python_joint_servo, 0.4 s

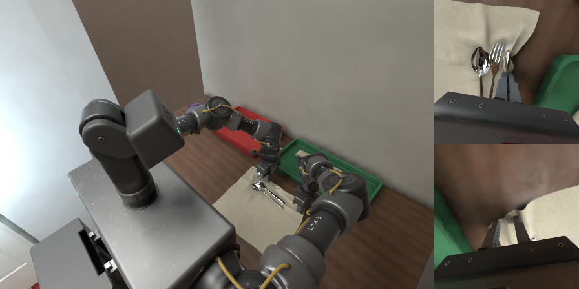R joints 80 3 -119 58 -60 7 59, 588 -108 833, 0 0 -100, -100 -1 0, 30. L joints 84 1 -120 59 -61 10 59, 593 87 862, 0 0 -100, 100 -6 0, 3. Torso joints 824. Base. Camera 10 -310 1755, 44 58 -68, 73 -67 -9
right.servo_j([1.402, 0.054, -2.074, 1.013, -1.046, 0.119, 1.022])
right.gripper.move(0.030)
left.servo_j([1.464, 0.015, -2.091, 1.033, -1.061, 0.168, 1.025])
left.gripper.move(0.003)
torso.move(0.824)
base.move(0.000, 0.000, 0.000)

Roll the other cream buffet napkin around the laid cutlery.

right.servo_j([1.398, 0.050, -2.079, 1.000, -1.048, 0.124, 1.018])
left.servo_j([1.446, -0.011, -2.093, 1.010, -1.059, 0.161, 1.030])
